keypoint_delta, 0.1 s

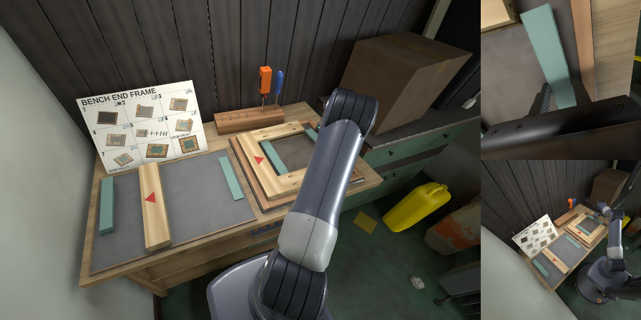R 362 632 649, 0 100 0, 92 0 40, 38. Base. Head -20 49. Camera 680, 0 75 66, 100 0 0

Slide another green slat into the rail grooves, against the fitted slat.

R495501498534500515464500485 B500500500 E501499
